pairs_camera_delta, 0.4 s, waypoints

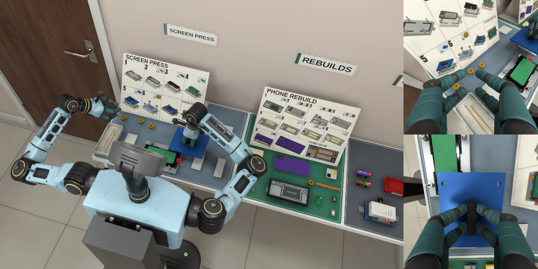R -55 27 1511, -15 50 85, 29 -80 52, 9, tips 19 -10 130, 19 14 131, -19 14 131, -19 -11 130. L -391 -113 1525, 65 5 76, 49 74 -47, 15, tips 19 16 131, 19 -16 131, -19 -16 131, -19 16 131. Base. Camera 1399, 3 -54 -84

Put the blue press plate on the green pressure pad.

R: position x=-121 y=+20 z=-11 rotation rx=-0.2 ry=-0.7 rz=-0.2 grip=-9 thumb thumb_x=+0 thumb_y=+29 thumb_z=-19 index index_x=+0 index_y=-45 index_z=-35 middle middle_x=+0 middle_y=-43 middle_z=-34 ring ring_x=+0 ring_y=+40 ring_z=-33 | L: position x=+0 y=+0 z=+0 rotation rx=+0.1 ry=+0.0 rz=+0.0 grip=-1 thumb thumb_x=+0 thumb_y=+0 thumb_z=+0 index index_x=+0 index_y=+0 index_z=+0 middle middle_x=+0 middle_y=+0 middle_z=+0 ring ring_x=+0 ring_y=+0 ring_z=+0 | base forward=+0 left=+0 turn_left=+0.0
